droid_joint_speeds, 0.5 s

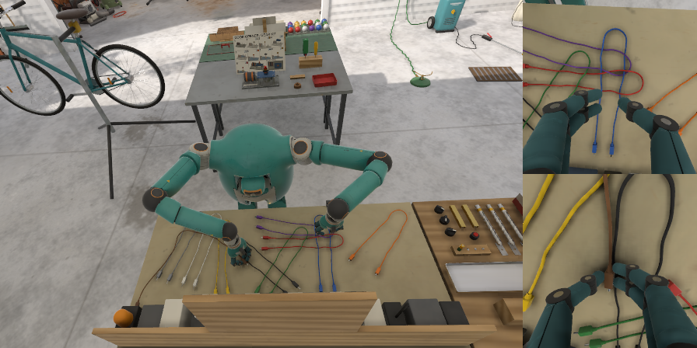R joints 115 49 -104 111 96 -56 -57, 429 -56 868, 3 10 -99, -76 65 5, 11, tips 0 -16 146, 12 12 147, -12 12 147. L joints 82 89 -54 115 112 -99 -41, 370 311 994, -22 -5 -97, -2 100 -5, 22, tips 0 20 145, 12 -19 146, -12 -19 146. Torso joints 449. Base. Camera 978 149 2038, -67 -8 -74, -2 100 -10

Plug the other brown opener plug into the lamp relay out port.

[0.00, 0.00, 0.00, 0.00, 0.00, 0.00, 0.00, 1.00, 0.000, 0.025, -0.011, 0.000, -0.016, -0.009, 0.000, -0.018, -0.007, 0.00, 0.00, 0.00, 0.00, 0.00, 0.00, 0.00, 0.83, 0.000, 0.000, 0.000, 0.000, 0.000, 0.000, 0.000, 0.000, 0.000, 0.000, 0.000, 0.000, 0.000]
